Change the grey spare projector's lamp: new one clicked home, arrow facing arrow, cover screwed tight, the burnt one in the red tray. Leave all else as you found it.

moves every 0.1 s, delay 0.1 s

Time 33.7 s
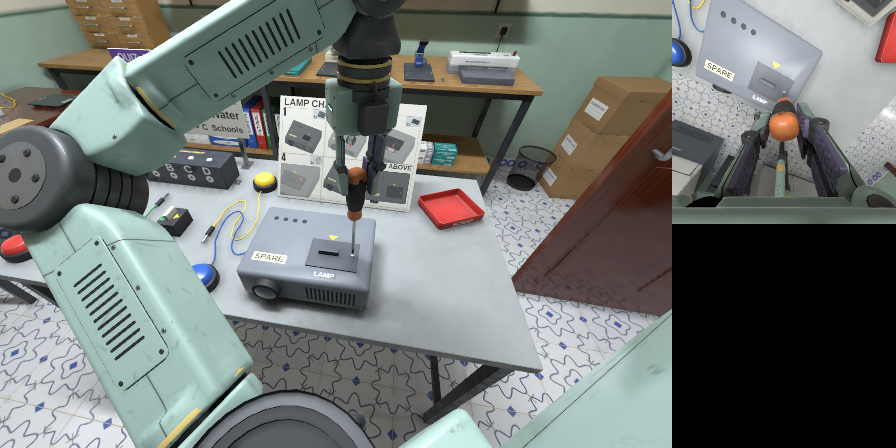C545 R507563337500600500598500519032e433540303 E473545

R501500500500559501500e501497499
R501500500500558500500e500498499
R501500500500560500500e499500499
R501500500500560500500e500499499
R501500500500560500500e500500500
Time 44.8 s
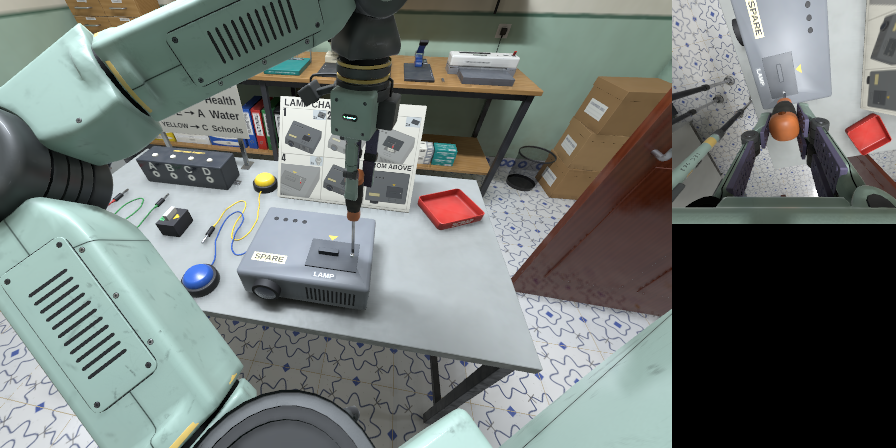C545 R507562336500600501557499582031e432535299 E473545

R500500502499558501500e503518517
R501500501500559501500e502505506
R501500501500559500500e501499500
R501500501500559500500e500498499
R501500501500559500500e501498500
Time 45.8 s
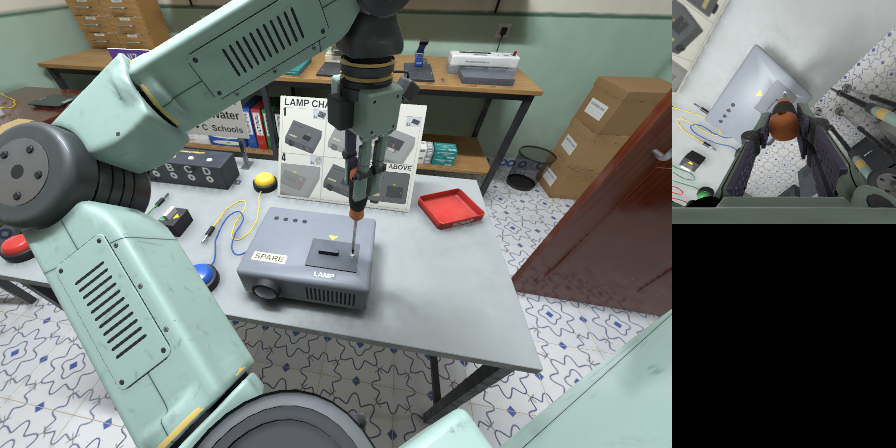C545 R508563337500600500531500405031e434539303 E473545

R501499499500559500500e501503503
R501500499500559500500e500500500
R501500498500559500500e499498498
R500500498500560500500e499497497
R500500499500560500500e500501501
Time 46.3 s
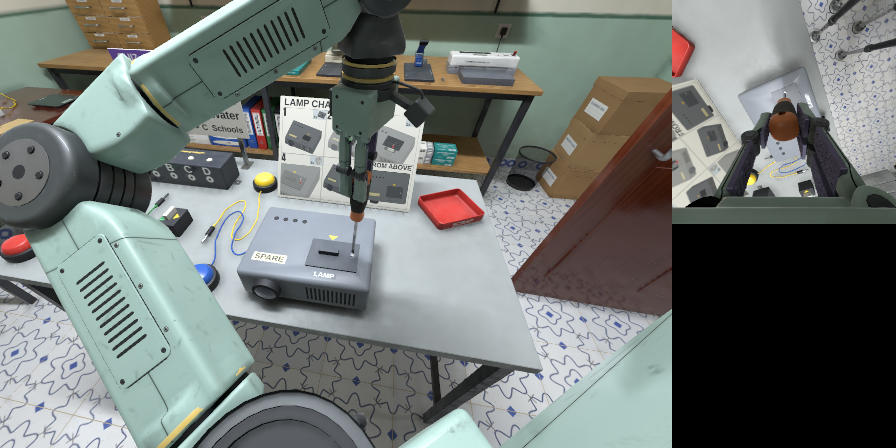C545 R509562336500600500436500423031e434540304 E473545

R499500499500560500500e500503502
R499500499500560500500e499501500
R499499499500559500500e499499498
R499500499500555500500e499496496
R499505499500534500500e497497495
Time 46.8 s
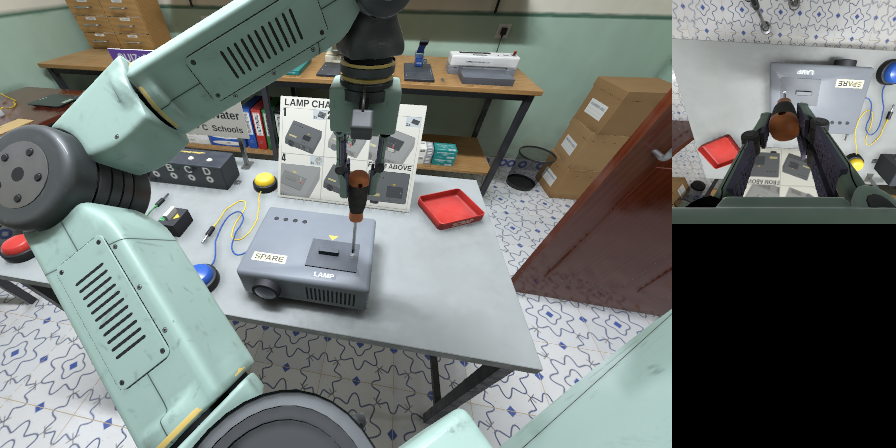C545 R508562336500600500403500523031e433540303 E473545

R500508500501507500500e497497495
R501506500500477500500e498491491
R501503501500454500500e499484487
R501502501500443500500
R501502501500441500500e501487489
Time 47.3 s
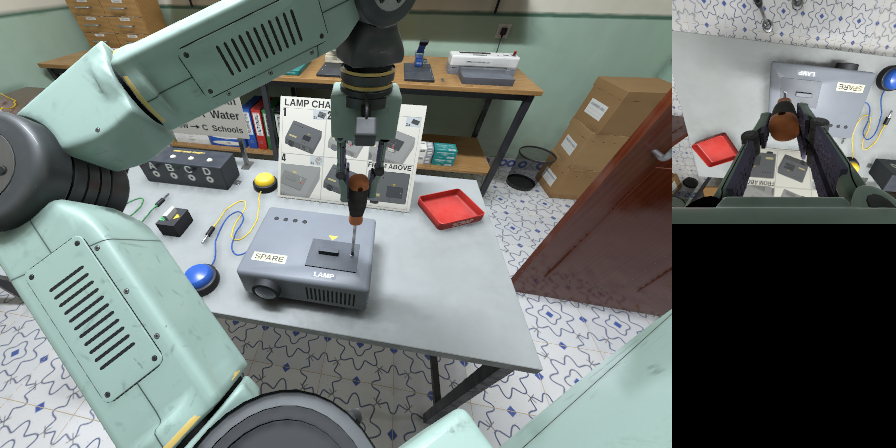C545 R508564336500600500401500487031e432533297 E473545

R501502502500439500500e501497498
R500502502500440500500e500503502
R500502502500439500500e499503502
R500502502500440500500e499499498
R499502502500441499500e499497497
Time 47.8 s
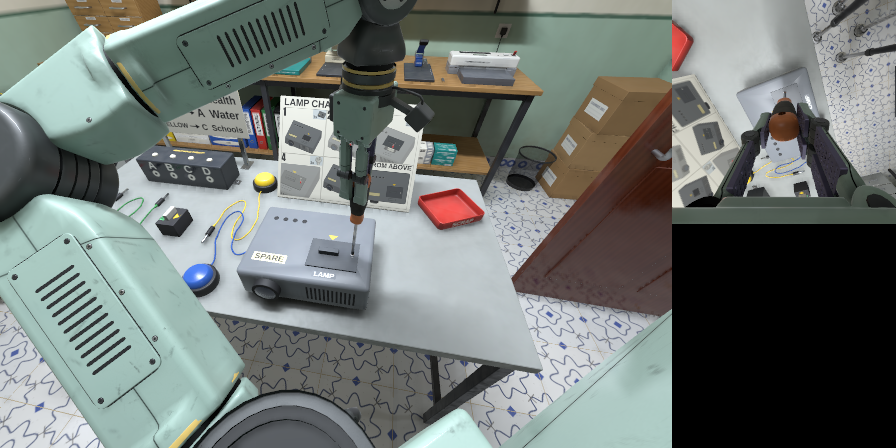C545 R509564337500600500458500409031e433532297 E473545

R499502501500440499500e498500498
R499502501500440500500e499502500
R499502501500440500500e499503501
R499502501500439500500e498504502
R498502500500439500500e498504502
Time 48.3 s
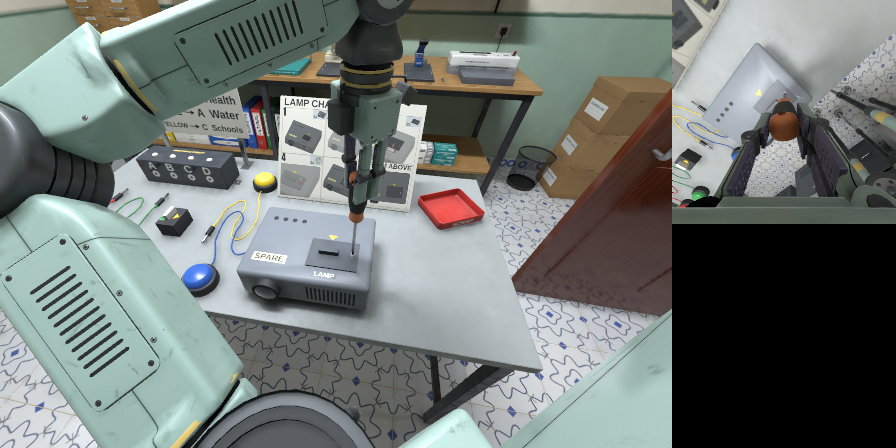C545 R508564337500600500572500431031e433532296 E473545

R498502500500440500500e498498496
R499502500500440500500e498497495
R499502499500439500500e498499497
R499502499500439500500e498502500
R499502499500439500500e498503501
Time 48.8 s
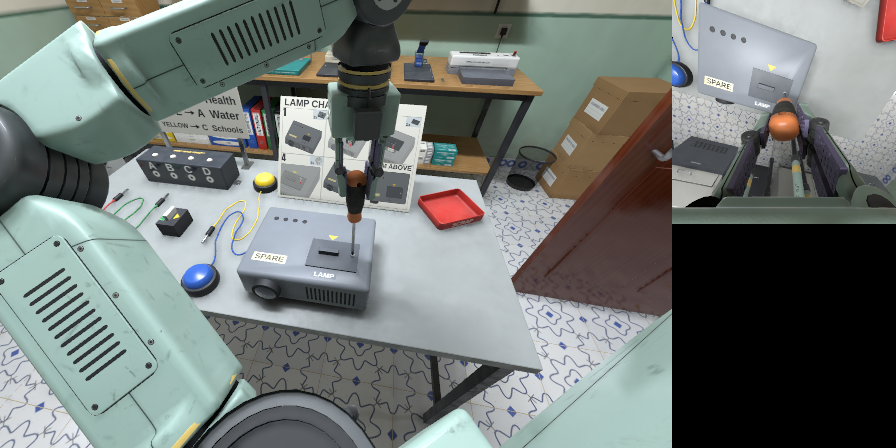C545 R507564337500600500594500534031e432531295 E473545

R500501499500441500500e499502501
R500496499500448500500e500500500
R500491499500462500500e501497498
R500492499500479500500e502496498
R500497500500492500500
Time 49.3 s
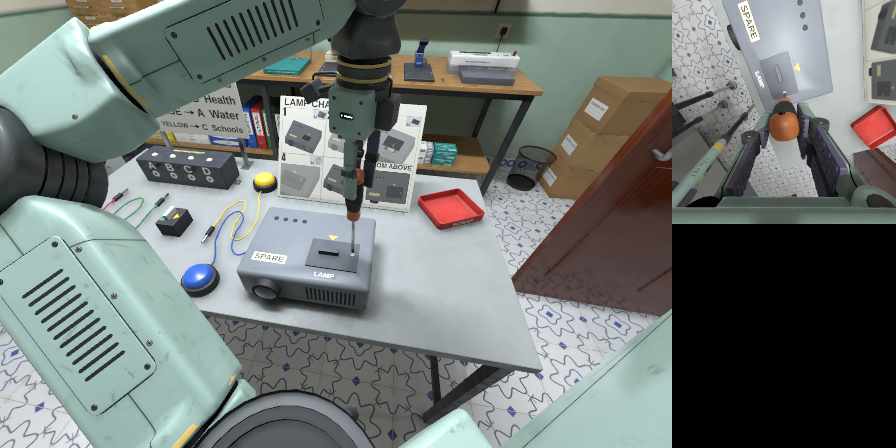C545 R507562336500600500543500590031e432531295 E473545

hold
R500500500
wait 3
R500500499
hold
hold
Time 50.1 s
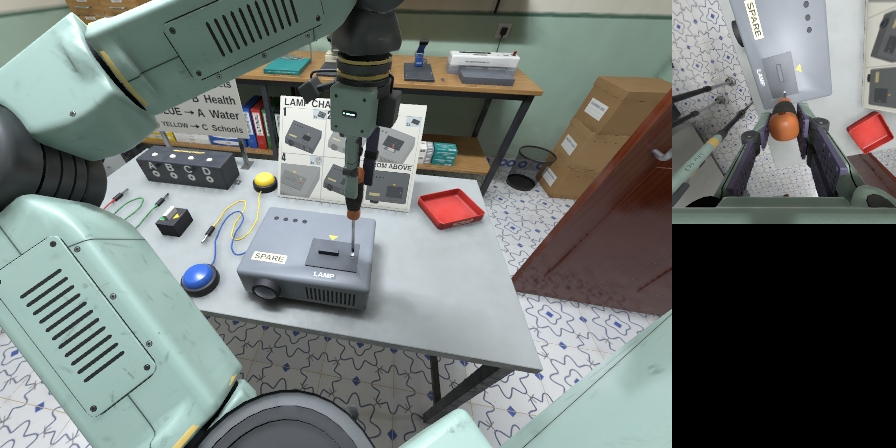C545 R507562336500600500540500592031e433530294 E473545

hold
R498491501500502498500
R493483501501506496500
R480484505502517490500
R469490510504529485500
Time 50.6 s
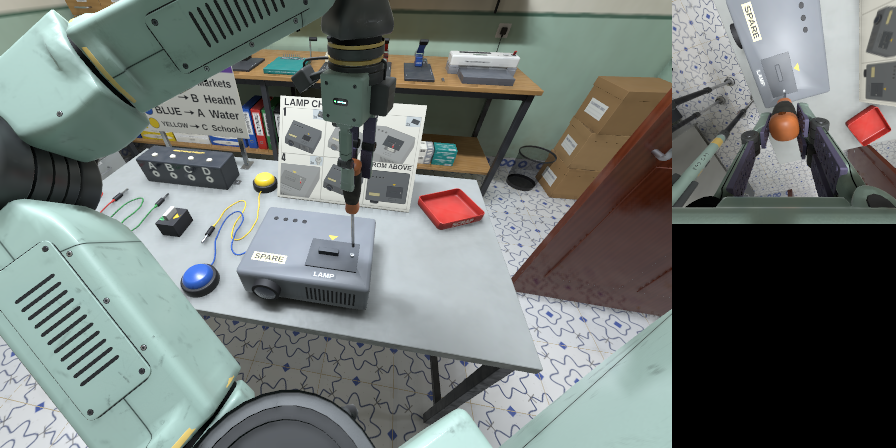C545 R505557336505600501547497588031e431531294 E473545

R464499512506534484500e468541490
R465505513508537484500e470530478
R468507511511537486500e475520473
R469508512514537486500e478521474
R470510512517536487500e481524479
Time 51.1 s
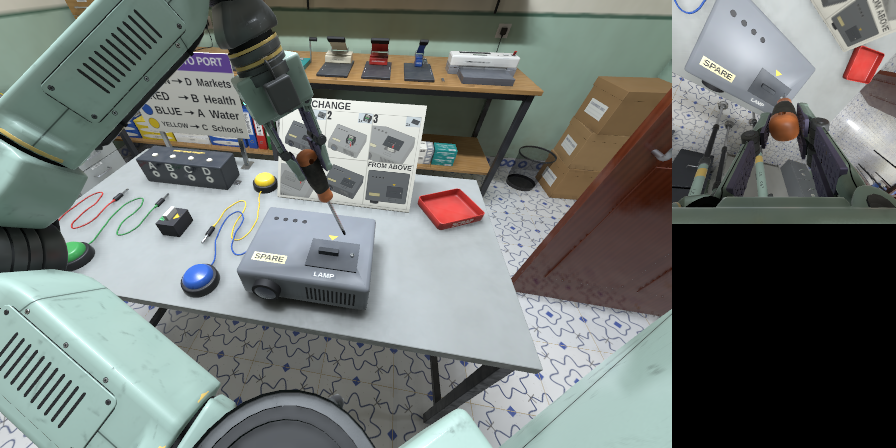C545 R485558344538593502587463532031e414551283 E473545

R472510511518535487500e484526483
R474511510520535488500e488534493
R475512511522533488500e490538495
R475513511524532488500e492538495
R475514510525531488500e494534495
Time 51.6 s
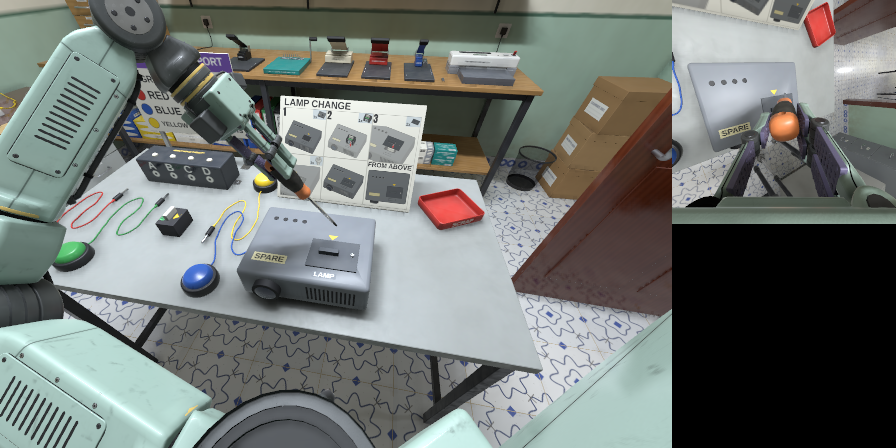C545 R471564349559581504577446466031e408565279 E473545

R476515510527530488500e496536497
R477516511528528487500e500539501
R476518512530526486500e501538499
R476520512531524486500e503537499
R476522511531521486500e507539504
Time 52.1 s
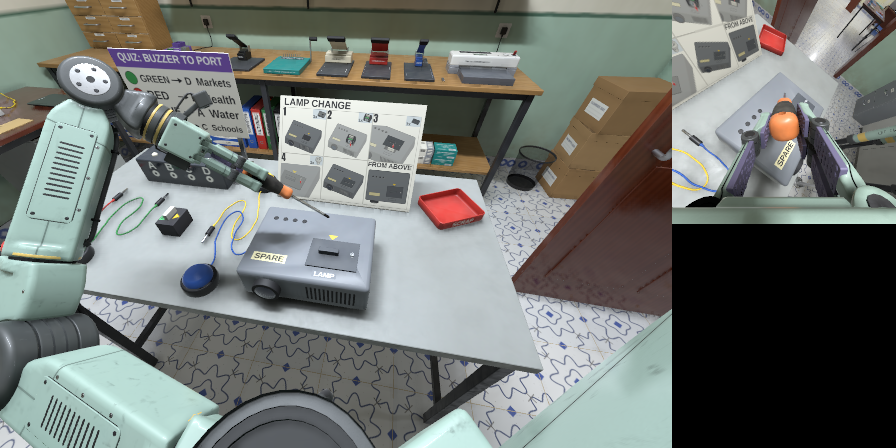C545 R457574356581558505527471408031e407589278 E473545

R477524512530518485500e508536504
R482521510521511487500e505523500
R489514507511505492500e503512500
R494507503505502496500e502507500
Re500501500
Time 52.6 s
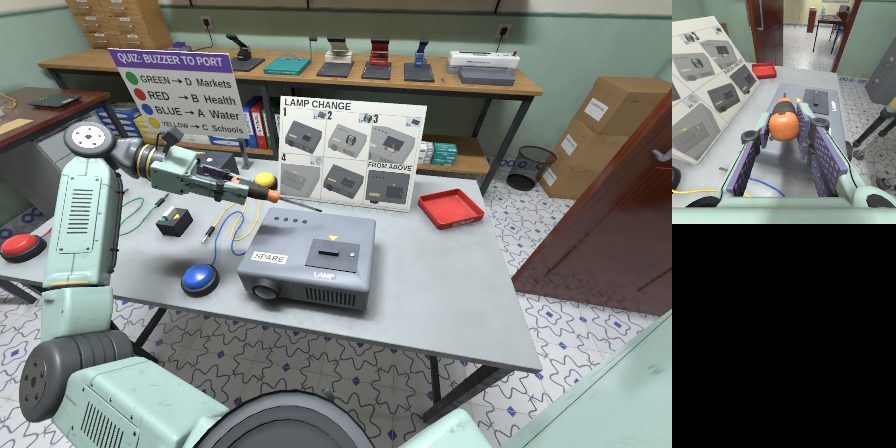C545 R449583360592539505506500400031e409601279 E473545

hold
hold
hold
R500499500e496492495
Re492483489
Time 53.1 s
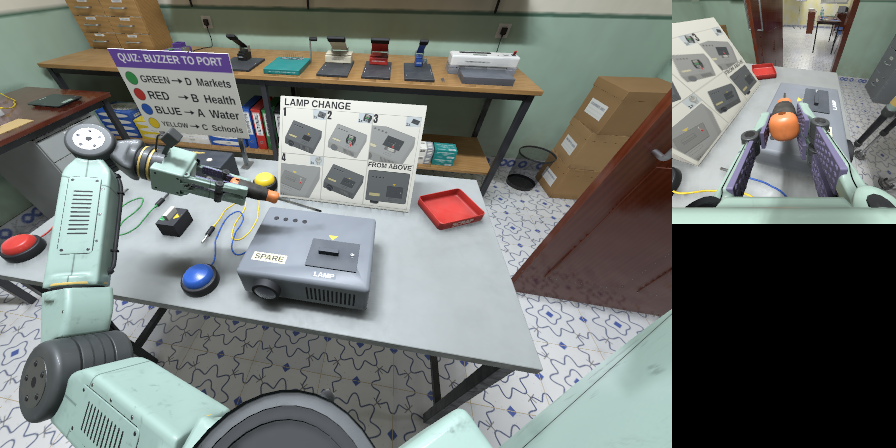C545 R448583360592539505506500400031e409600278 E473545

R500499500e490476487
Re491475487
Re493476490
Re496485492
hold
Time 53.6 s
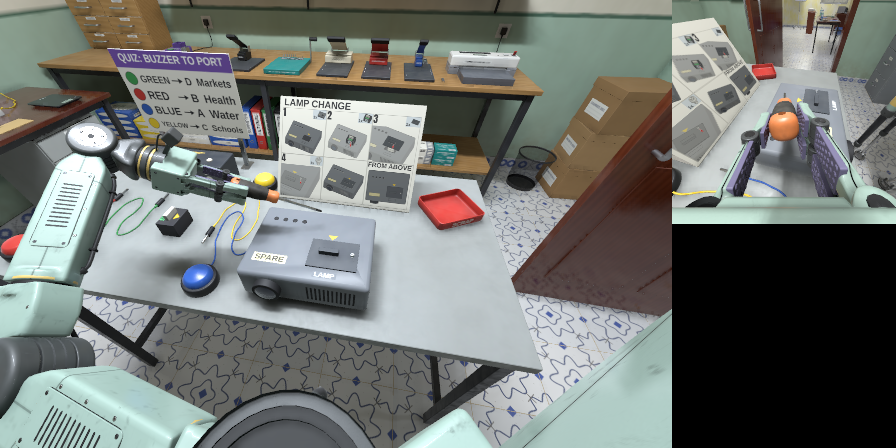C545 R449583360592539505506500400031e405590273 E473545

hold
hold
R498509499500500495500
R495519499501500490500
R493529500501500486500
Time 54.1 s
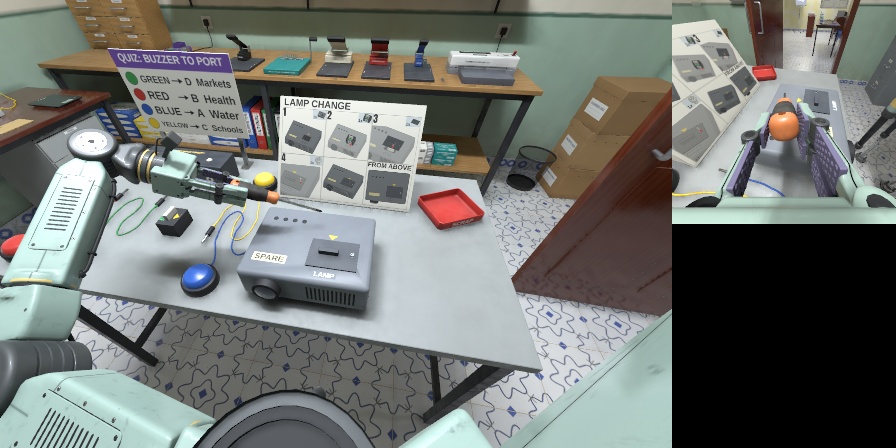C545 R447587360594532506506500400031e405593271 E473545

R493533500501500484500
R495535499501500484500e509536498
R496535500501500485500
R498529500500500490500
R500522500500501495500
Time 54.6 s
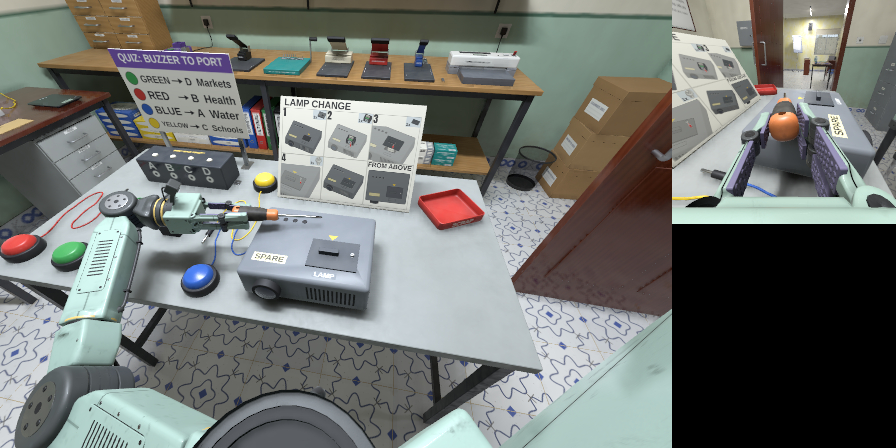C545 R445605360600506506506500400031e410612270 E473545

R500511500
R500503500500500500500
hold
hold
R500501500
R500503500500500500520
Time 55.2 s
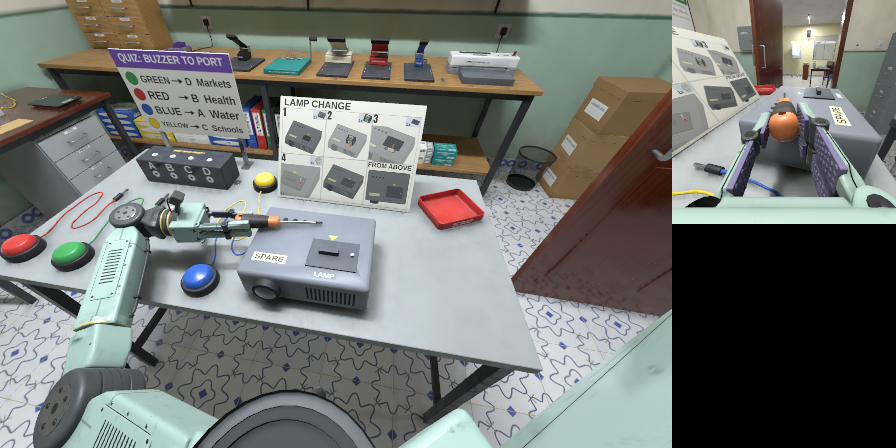C545 R445608360600505506506500400031e411614271 E473545

hold
hold
hold
hold
hold
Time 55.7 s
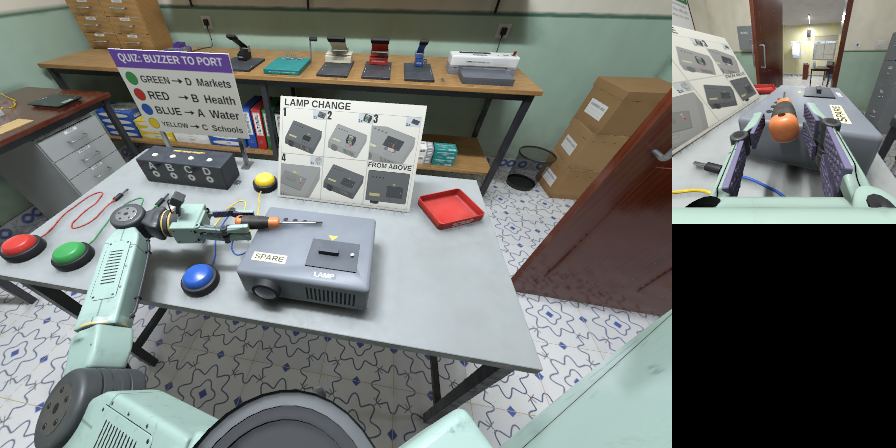C545 R445609360600505506506500400052e411614271 E473545

hold
R500496500500500505500
R500490500499500510500
R499484500499500516500
R500482500499500520500
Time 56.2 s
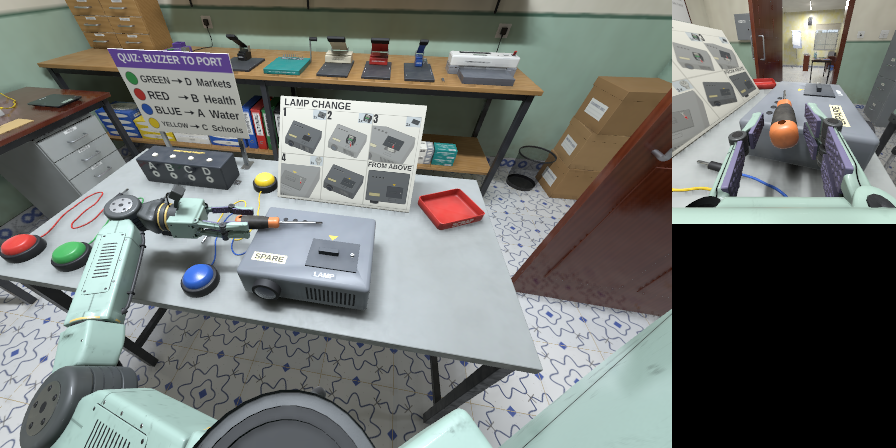C545 R445606360599515505505500400052e410610271 E473545

R501481500499500524500
R503482500499500526500
R505482500500500527500
R506483500500501527500e495448500
R507484500499501528500e499448503
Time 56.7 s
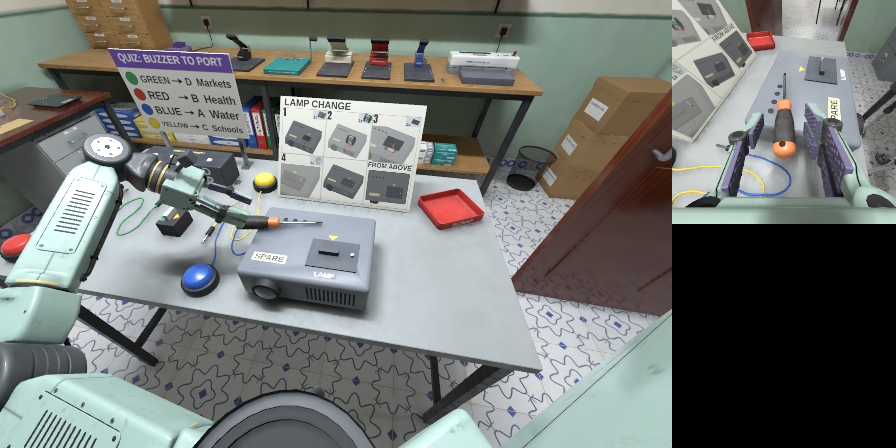C545 R447594360578562504504502400052e404581271 E473545

R510485498499501528500e503451504
R522489492501503527500
R535495485501504526476
R545499480501505524500
R551502478501506521500
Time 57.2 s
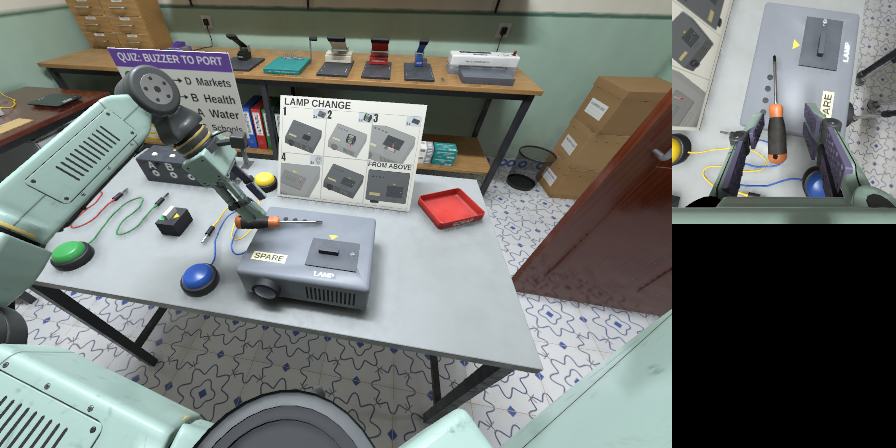C545 R461590354539592502497503400044e407558272 E473545

R554504476501506519500
R555505475501506518500
R553505476500506516500e519481530
R547504478499506514500e521487535
R535503485499505511500e518494531
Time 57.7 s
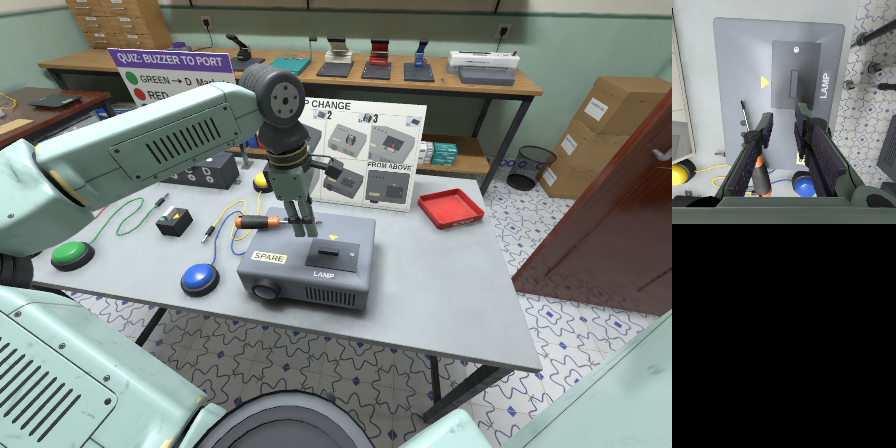C545 R490593341506600501485502401028e416545284 E473545

R521502491499503507500e512502523
R510501495e505506513
R503500499500500500500e501503504
Re499503501
R500500500
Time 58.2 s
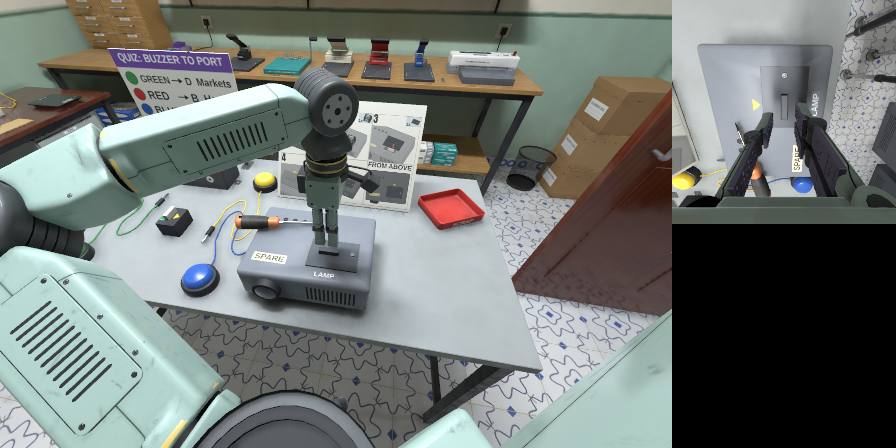C545 R495594339500600500483500402028e420545290 E473545

hold
hold
hold
R500509500
R500519500
R500524499
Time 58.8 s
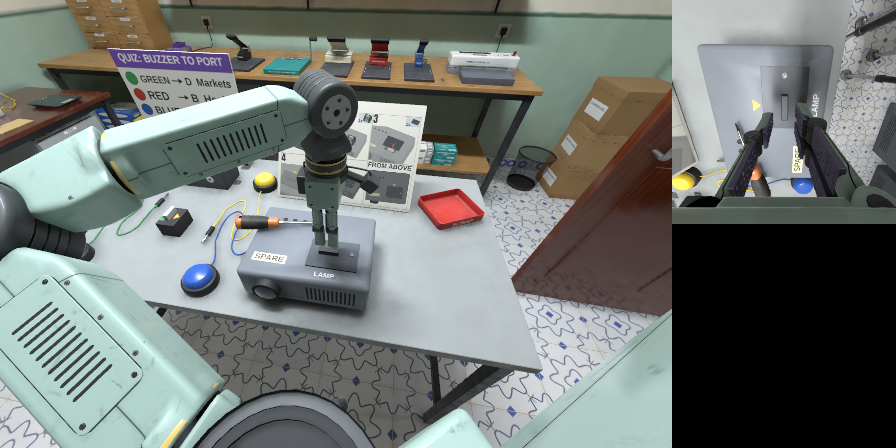C545 R495597339500600500483500402028e419547291 E473545

R500522500
R500518500
R500513500
R500507500
hold
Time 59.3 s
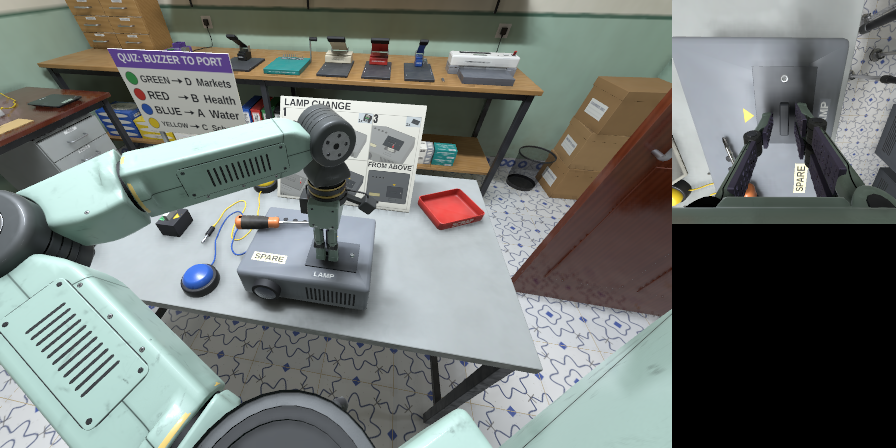C545 R495606339500600500483500402028e418551291 E473545

hold
R500500500500500500472
hold
hold
hold
